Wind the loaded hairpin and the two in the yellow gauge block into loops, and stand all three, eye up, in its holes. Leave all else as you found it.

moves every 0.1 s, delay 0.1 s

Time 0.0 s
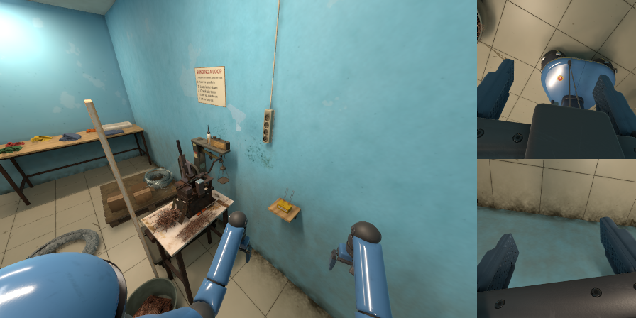C527 R606676345500600500410500543094e577641274 L499691372500600500590500457094e471656301 E526527

hold
E490509
E465532
E434559
E413578
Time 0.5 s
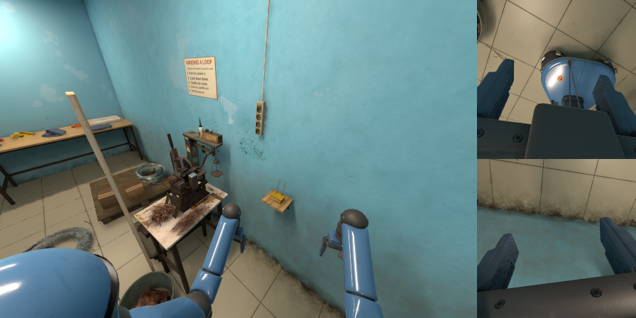C531 R596674353500600500407500536094e573640280 L488690372500600500593500464094e466654299 E521531

E412579
E434559
hold
hold
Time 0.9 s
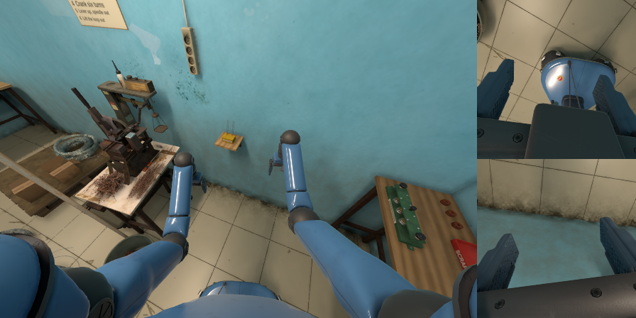C549 R549668381500600500400500502094e552634305 L441684362500600500600500498094e445649285 E502549

hold
hold
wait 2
R500500500501500500460 L500499500500500500460
R500499500508501498460 L503497500502498499460
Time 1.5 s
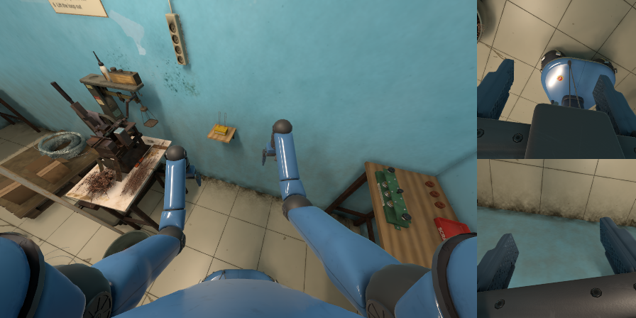C550 R544668383500600500400500499094e550634307 L437683360500600500600500501094e443648284 E500550

R500499499516502495460 L507493500504495498460
R501497496526503491465 L513488500508491495500
R501495494534503487500 L519481501511487492500
R501493490537501484500 L525475500512484488470
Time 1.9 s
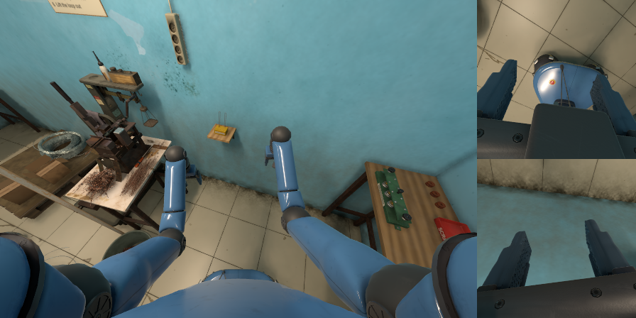C551 R544668382508597523400507503056e548642295 L440681360503600507600496509081e444649281 E500550

R501490487537499481500 L530470501513481485500
R500489486535496480500 L532469501511480482500
R499489486531492479500 L533468501508480480500
R497489486528488477500 L534468501506481478500
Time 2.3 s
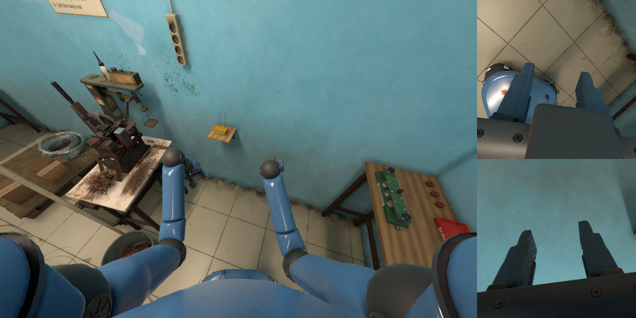C550 R545664378528566569405529511050e549655266 L452668361520594528590472532051e445652275 E500550

R496490485526486476500 L534468501504482477500
R494490483523483477500 L534467500501484476500
R492491482520481477500 L534466499498485476500
R492492481517480476500 L533466499496486475500
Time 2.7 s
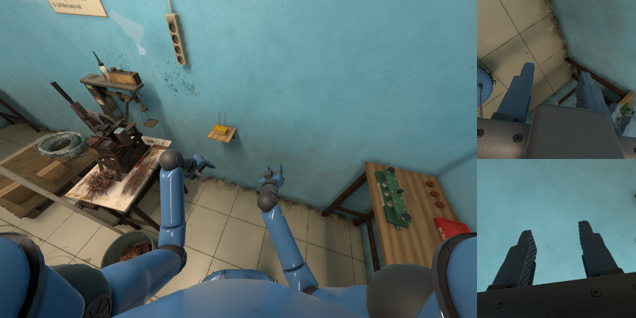C551 R543659370526524593418556509050e556657242 L467654361540582542564443551051e446653272 E500550

R491493481514480476500 L533467499494487474500
R490494480511480477500 L533467498492489474500
R491497481508481479500 L531468498490491476500
R493500486504486485500 L522477498492495483500
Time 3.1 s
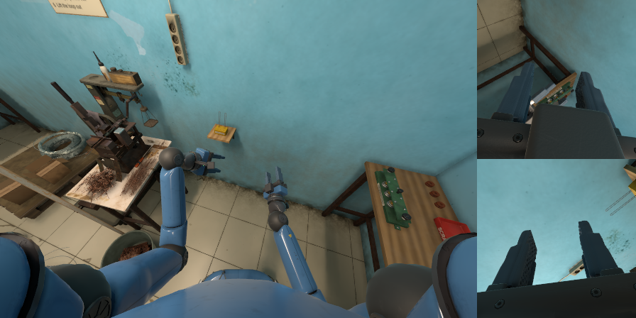C550 R539655362500497600440580502050e560655226 L482639361560566545527430566051e446652274 E500550

R496500493501492491500 L512488499495498490500
R497496496501495495500 L507492500496498493500
R498497496501496495500 L506493500497498494500
R498499496500496495500 L507493499497499495500
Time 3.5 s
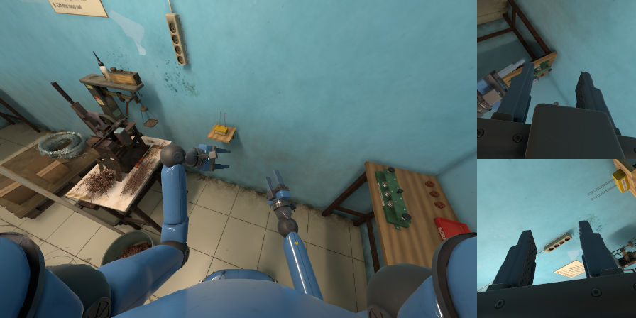C550 R537655357485494599454589498050e558653220 L489632360569558543510434574051e447652276 E500550

R498500495499496495500 L507492498497499495500
R498499495499496495500 L508492499497499494500
R498499495500496495500 L508492499496499494500
R497499494500494494500 L509491499495499493500
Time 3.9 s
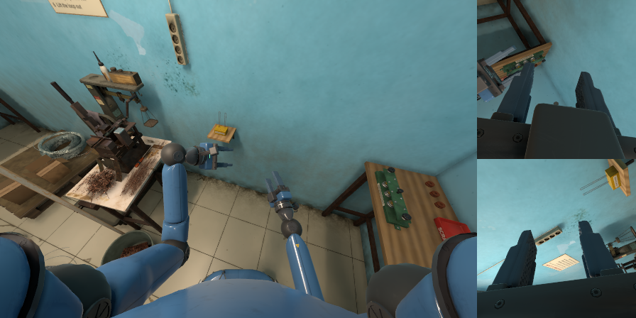C550 R536655355478496598462592495050e557653218 L492629360573554542503436577051e447651277 E500550

R495498489499490487500 L517481498490498487500
R493499482496485480500 L527471497484497481500
R493501479493484477500 L530469496481498479500
R494502480492486477500 L527472496481500481500
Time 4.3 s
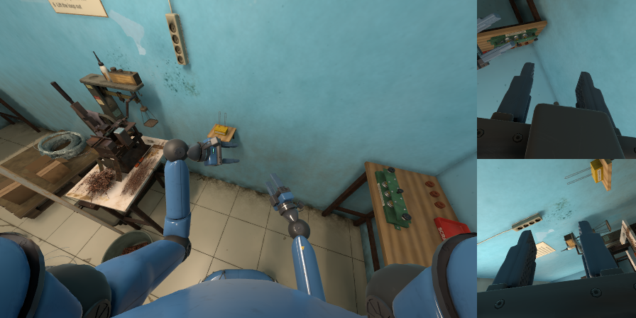C551 R534654350464504593482598488050e554652215 L500620359581545537489450586051e449650280 E500550

R496502485493489482500 L519480497486501487500
R498502491495493489500 L511488498491501492500
R499501496497497495500 L504494499
R499499499499499498500 L501498500499500499500
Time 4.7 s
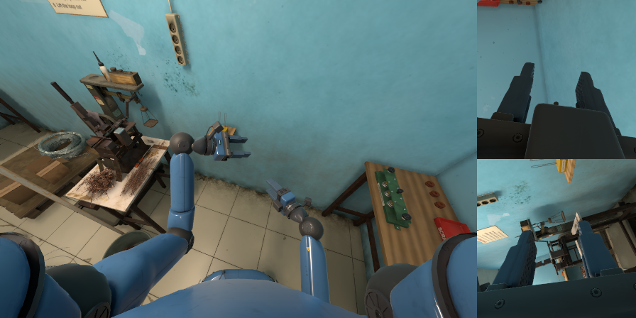C550 R532656343453525585511597478050e550652215 L509612358590534527481473595051e450648285 E500550

hold
hold
hold
B501500502
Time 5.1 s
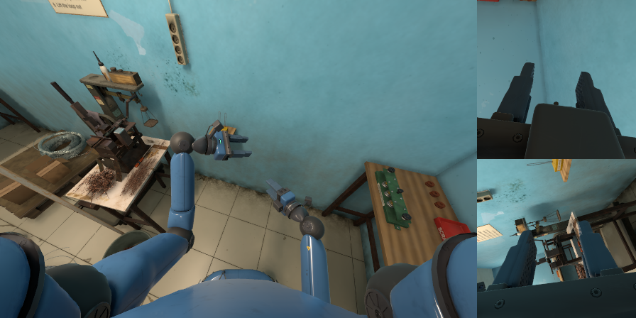C550 R532655343453526584513596477050e550652215 L509611358590533527481474595051e450648285 E500550

B504500504
B507499507
L499500501 B509499510
R500501501 B512498514
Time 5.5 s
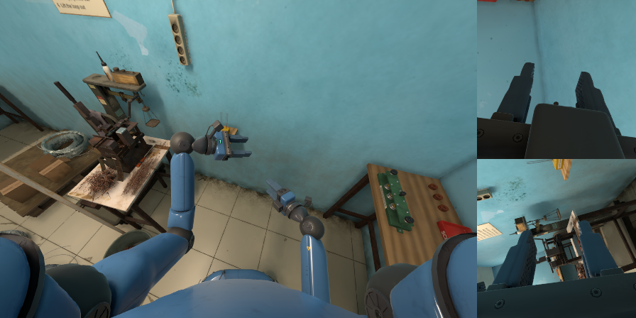C550 R532655343453526584513597477050e550652215 L509611358590533527481474595051e451648286 E500550

B515498517
B517498519
B519498522
B521498525
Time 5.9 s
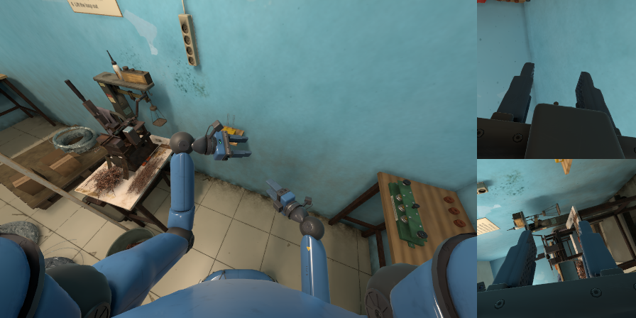C550 R532656343453526584513597477050e550652214 L509611358590533527481474595051e450648285 E500550

B523498527
B526498529
B528497532
B530497535
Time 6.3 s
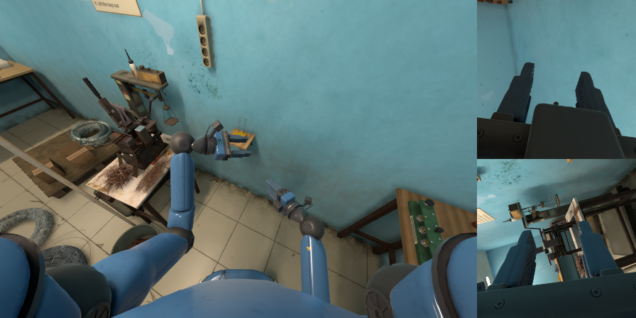C550 R532655343453526584513597477050e550652213 L509611358590533527481474595051e451648285 E500550

B532497537
B533497538
B534497540
B536497541
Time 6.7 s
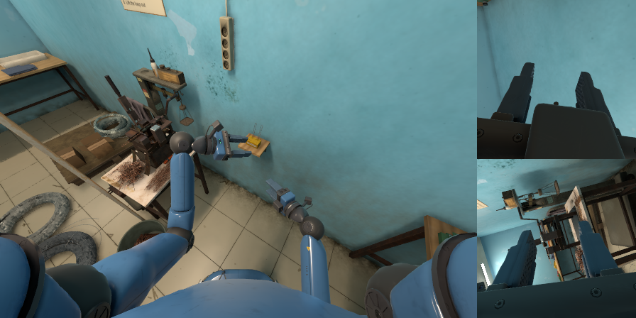C550 R532656343453526584513597477050e550652212 L509611358590533527481474595051e451648284 E500550

B538497543
B539497545
B540497546
B540497546
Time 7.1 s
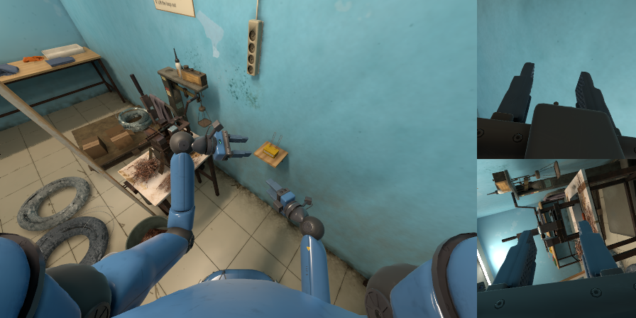C550 R532655343453526584513597477050e550652212 L509611358590533527481474595051e451648284 E500550

B541497547
B541497547
B542496548
B542496548
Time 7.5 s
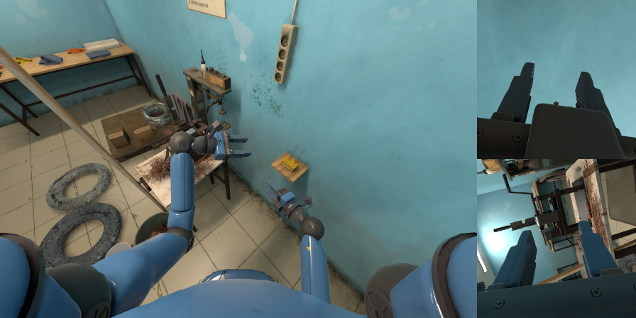C550 R532656343453526584513597477050e550652212 L509611358590533527481474595051e451648284 E500550

B542497548
B541497548
B540497547
B540497546
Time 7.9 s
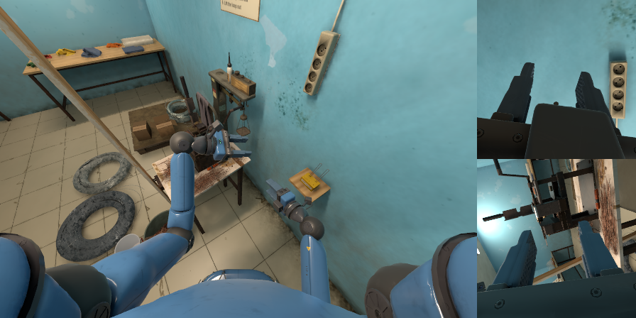C551 R532656343453526584513596477050e549652212 L509611358590534527481474595051e451648284 E500550

B540497545
B539496545
B538496544
B536497542
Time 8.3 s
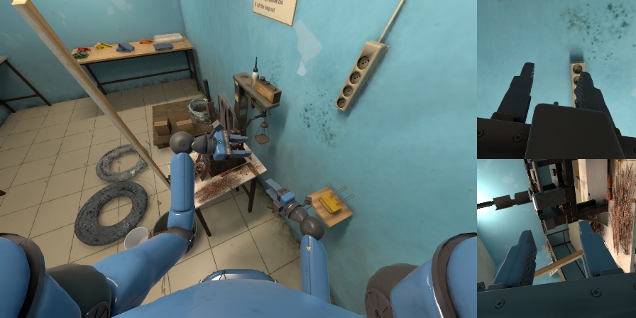C551 R532656343453526584513596477050e550652212 L509611358590533527481474595051e451648284 E500550

B535497540
B533497538
B532497537
B530498535
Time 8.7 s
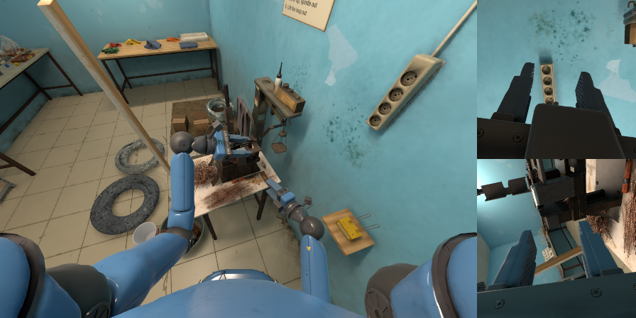C551 R532656343453526584513596477050e550652212 L509611358590533527481474595051e451648284 E500550

B528498533
B526497530
B524497527
B522498525
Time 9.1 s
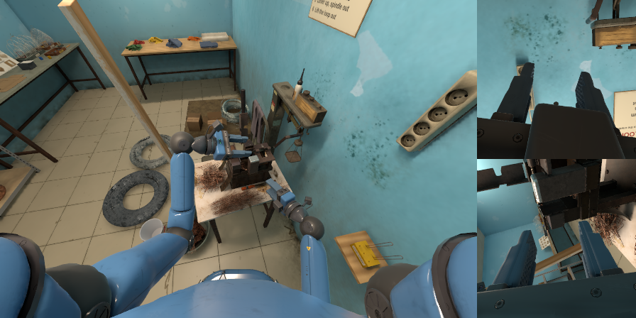C551 R532656343453526584513596477050e550652213 L509611358590533527481474595051e451648284 E500550

B520498523
B517498520
B514498517
B512499514
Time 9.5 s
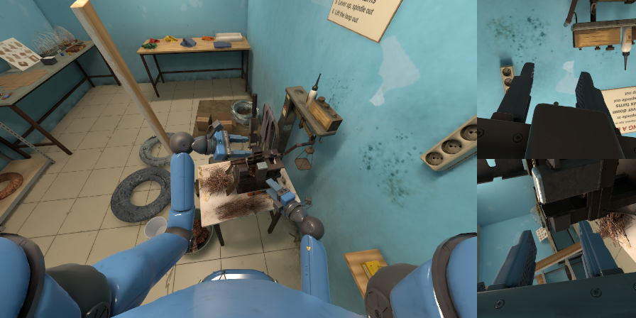C551 R532656343453526584513596477050e550652214 L509611358590533527481474595051e451648284 E500550

B510499511
B507499507
B504499504
hold
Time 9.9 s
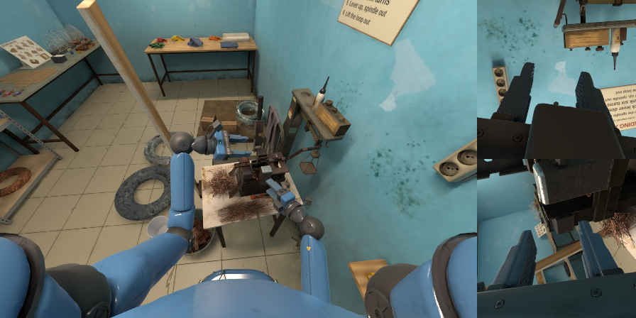C551 R532656343453526584513596477050e550652214 L509611358590533527481474595051e450648285 E500550

hold
hold
hold
hold
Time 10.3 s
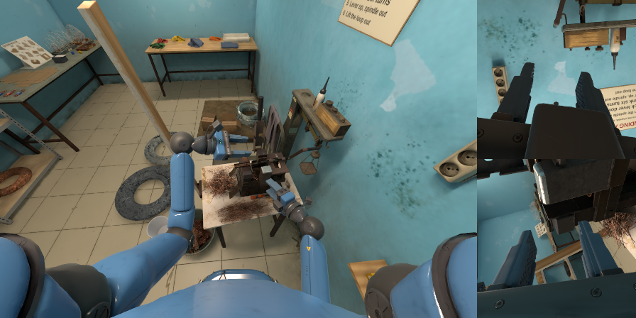C550 R532655343453526584513597477050e550652215 L509611358590533527481474595051e450648286 E500550

hold
R505498504500501500500 L501499505
R512496509501502501500 L502498510499500500500
R522493517503504502500 L503496520498501499500
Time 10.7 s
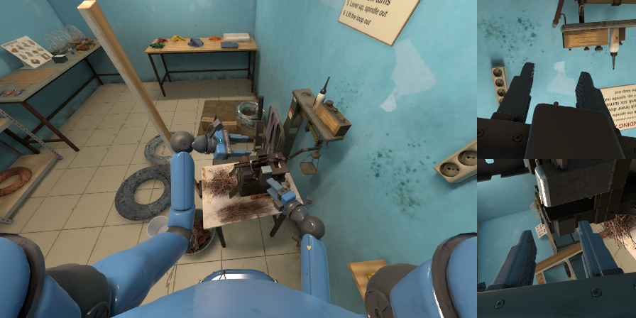C550 R534655344453526585513597477050e550652216 L509611359590533527481475595051e450647286 E500550

R532489524504506503500 L505494530497501498500
R541486530504506503500 L506492542495501498500
R548484533504507503500 L507492550494501498500
R551482531505507503500 L508491555492500498500
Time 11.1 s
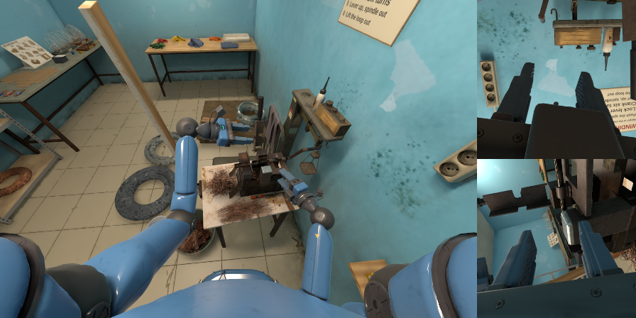C550 R549650356460519589507598482050e549655226 L511608374592533523482481597051e452641297 E500550

R552480527506506502500 L509490556490500498500
R552479522506506501500 L509489554489500498500
R550479519505505501500 L510491550488500498500
R543481519504504501500 L514494542488500499500
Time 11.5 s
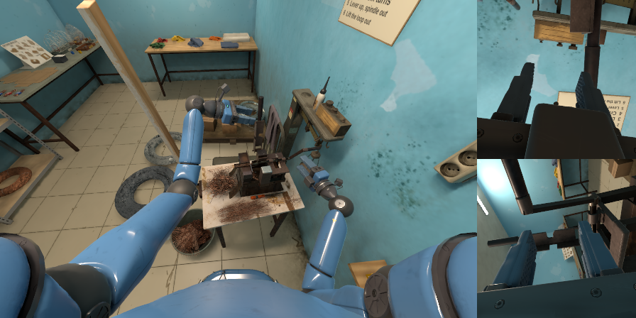C551 R572641367467510594502599490050e552657242 L515604398593532517483497599051e453624315 E500550

R533485522504503501500 L518499533489499500500
R519491525 L523504522492499500500
R506496526501501500460 L526508512496499500466
R499498521501501500460 L522507505498499500500
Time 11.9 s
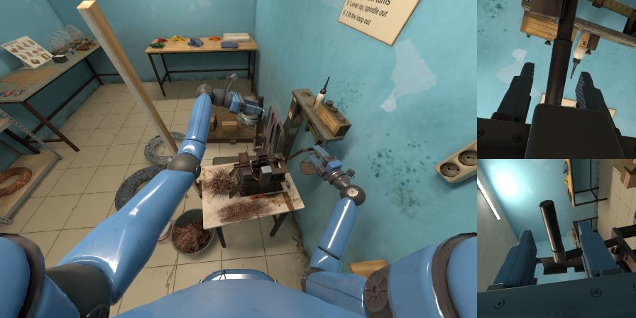C551 R584636377470505595501600495050e560656255 L523604411593533512483511598051e457605326 E500550

R497499514500501500460 L515505501
R497500506500501500460 L507502500
R498499501500500500472
hold
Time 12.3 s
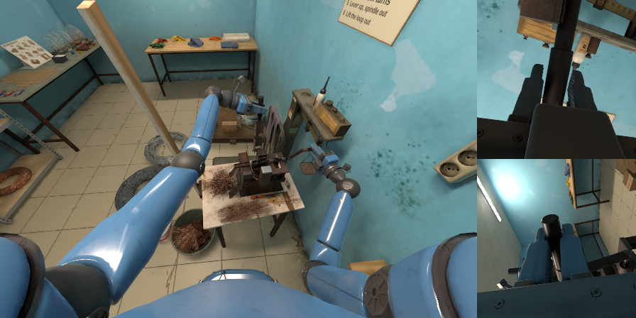C550 R583635383471505596501600495015e562656260 L529606412593534512483512598026e461602327 E500550

hold
R499501499500500500500
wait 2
L502498490506500501500
L504496478512500503500
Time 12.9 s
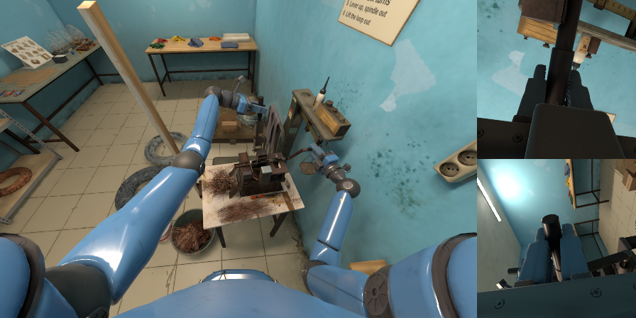C550 R583636383471505596501600495015e562656260 L529606412593534512483512598026e461602328 E500550

L506497467517500503500
R498501499 L507499460520501503500
L508503455523501504500
L508507451525501504500
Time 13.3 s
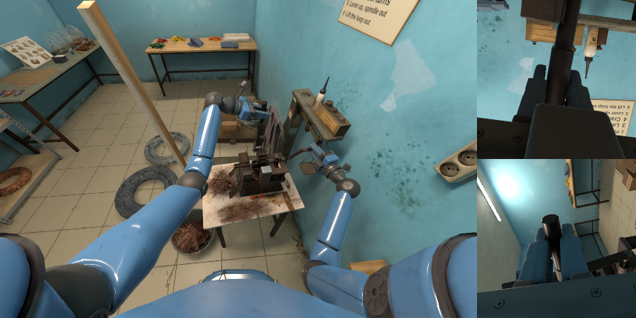C550 R583636383471505596501600495015e562656260 L531605399592534521482488598026e462620317 E500550

L508513450526501505500
L508518451527501505500
L508524453527501505500
L507529456527501505500
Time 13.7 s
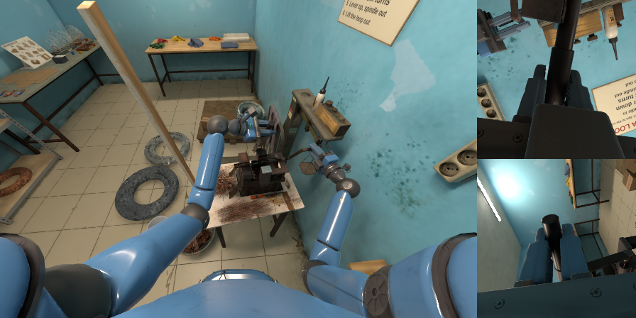C550 R583636383471505596501600495015e562656260 L535609378589529534485449585026e463639297 E500550

L506533459527500504500
L505537463527500504500
L505541467527500505500
L504544472527500505500
